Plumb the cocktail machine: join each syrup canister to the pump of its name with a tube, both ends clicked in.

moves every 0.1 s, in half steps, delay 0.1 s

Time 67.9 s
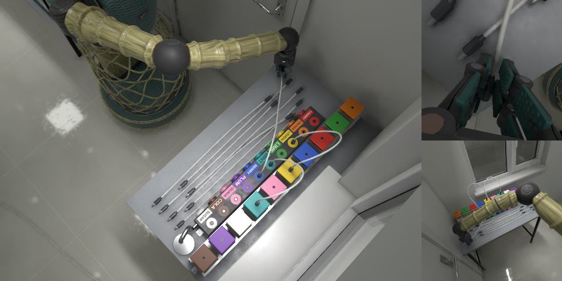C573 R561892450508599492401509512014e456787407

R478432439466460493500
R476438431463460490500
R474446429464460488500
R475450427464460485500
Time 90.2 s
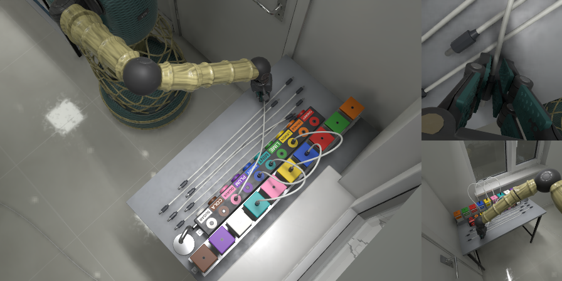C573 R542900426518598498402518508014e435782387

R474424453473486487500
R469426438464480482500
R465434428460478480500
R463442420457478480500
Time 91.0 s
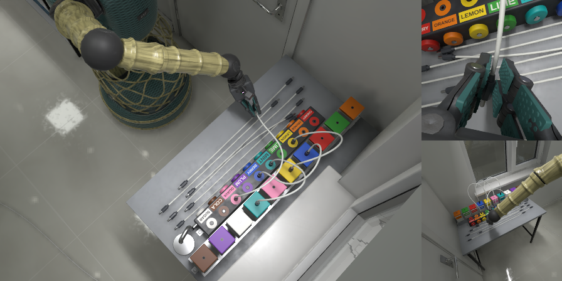C573 R527874395550576459414535462014e411752391

R463462411458476479500
R466466411458476479500
R467466410457476478500
R467468407457474478500
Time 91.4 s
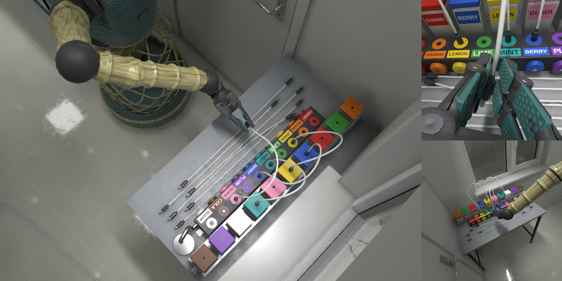C573 R520866375568553449429532437014e394756379

R467470404457474478500
R472472403457474478500e403570429
R477474403457474478500e406578435
R482478402458474479500e406590438
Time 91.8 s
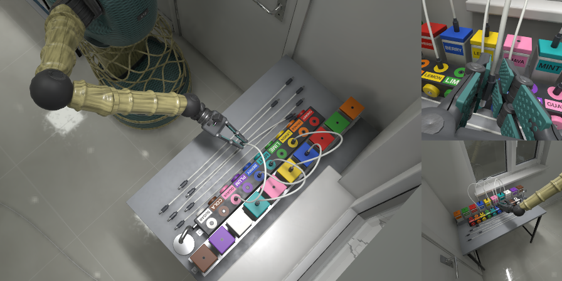C573 R514860355584525452447518417014e373769364

R489480401460474478500e414598444
R510488403465476481500e446594455
R535496412472482485500e488580467
R566500433483490491500e539552483
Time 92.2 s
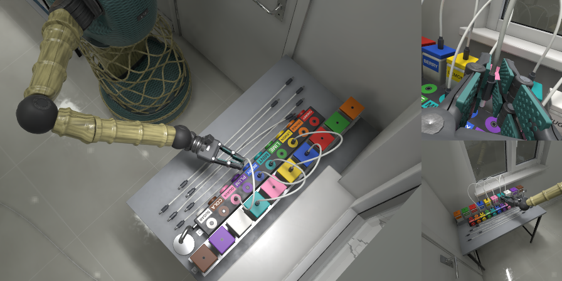C573 R516857335593503464464502407014e362787355

R586500451
R594498463
R594498466
R579500470
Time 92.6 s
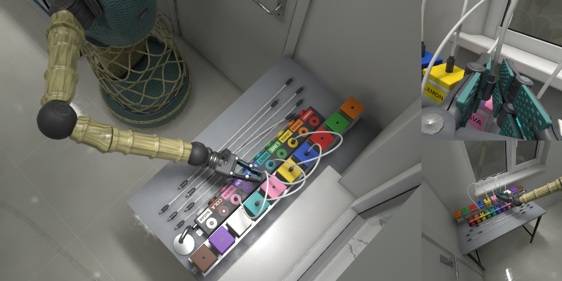C573 R534857326594501466466500406014e378793355

R559500478e551520504
R531498490500502500500e525516501
R511496497
hold
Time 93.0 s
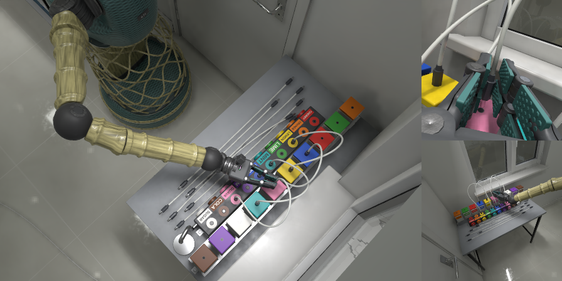C573 R542857323594501465465500406014e384796355

hold
hold
hold
hold
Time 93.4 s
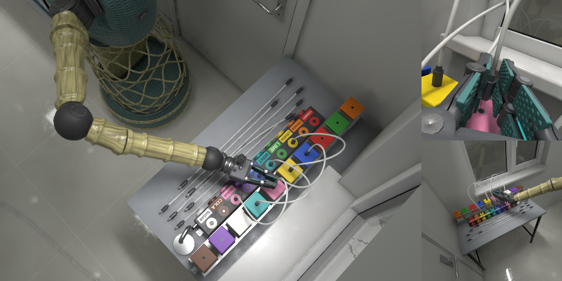C573 R542857323594501465465500406014e384796355

hold
hold
hold
hold
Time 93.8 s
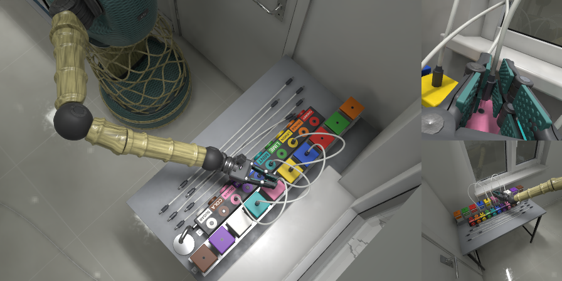C573 R542857323594501465465500406014e384796355

hold
hold
R501506499
R500512497499500499500
R501518499
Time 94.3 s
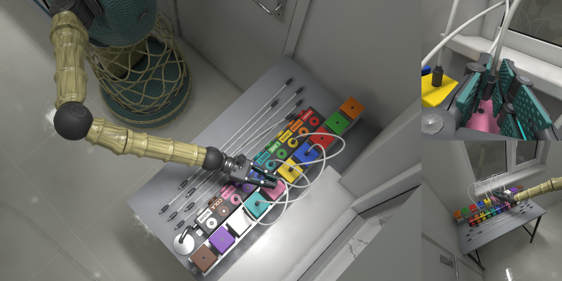C573 R542858323594501465465500406014e385797355

R500518500
R500518500
R500520500500500503500
R503528500501500504500
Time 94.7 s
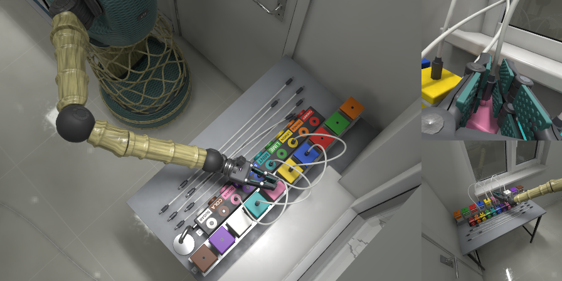C573 R542861323594499465465500406014e385800354

R503534500503500506500
R501536499503500506500
R501542499
R501536499503500506500
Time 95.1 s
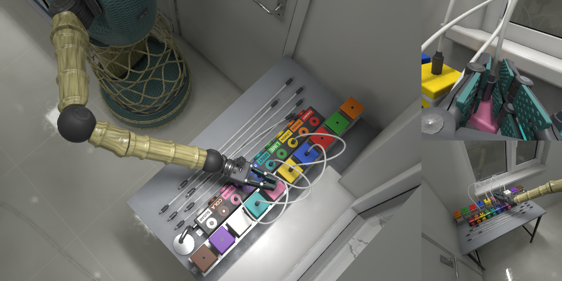C573 R542864323594500465465500406014e386802354

R501532499
R500516500503500506500
R500500500501500501500
R500496500
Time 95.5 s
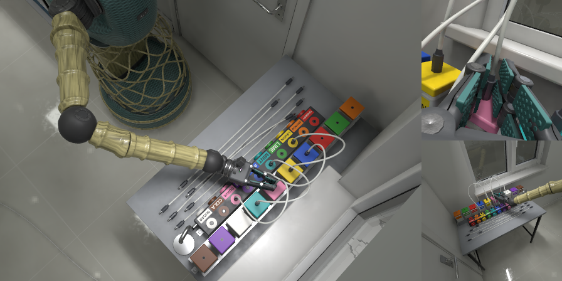C573 R542864323594499465465500406014e386801354

hold
hold
R499496501500500500510
R499496501500500500508
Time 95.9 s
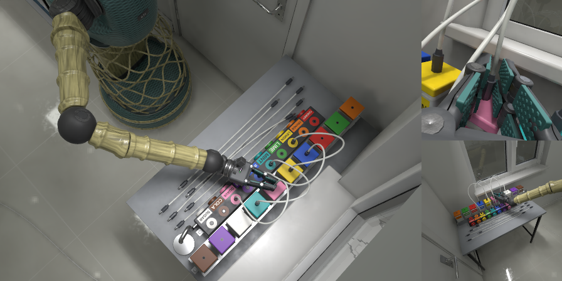C573 R542864323594500465465500406014e385801354

hold
hold
hold
R499500501
R487498507
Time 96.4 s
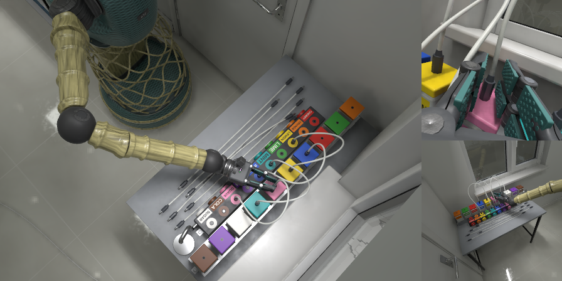C573 R542863323594500465465500406022e385801354

R469498513e476488498
R446498521e453484494
R424498530e432484492
R411500534e418486492
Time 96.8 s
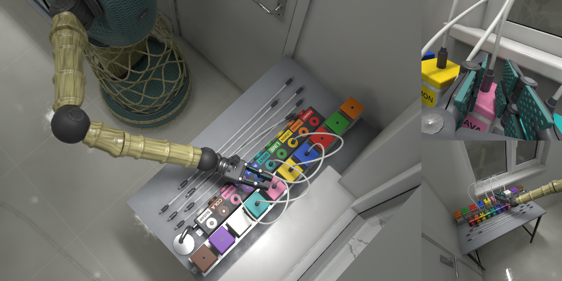C573 R533863326594500465465500406022e375798353

R408500537e414490493
R422498549506502503500e431478499
R449498568518508510500e469452513
R483498584529516516500
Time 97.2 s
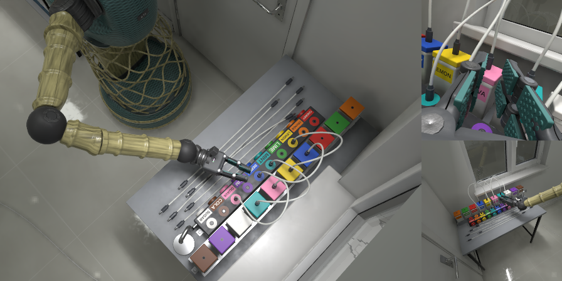C573 R515863335593503463463503407022e362792353

R512504594538522522500
R528510594540524525500
R534512592539526527500e611392571
R540514592537528528500e624392584
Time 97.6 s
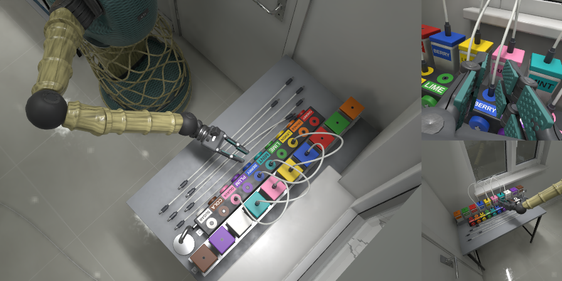C573 R517865353584528453447519417022e378772364

R543514592536530526500e625402594
R544514590536530526500
R544516585535532525500
R546514583533532524500
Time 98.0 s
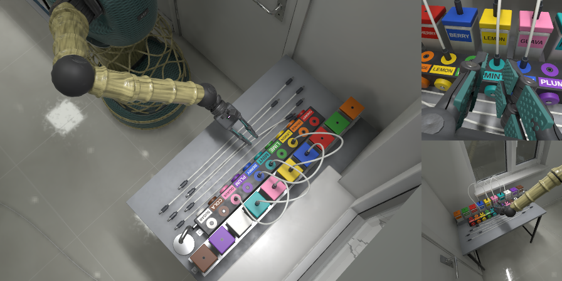C573 R526868372566555448427527437022e403755383

R547516585533534524500
R547514585532538522500
R547516585531540521500
R549520583531540518500
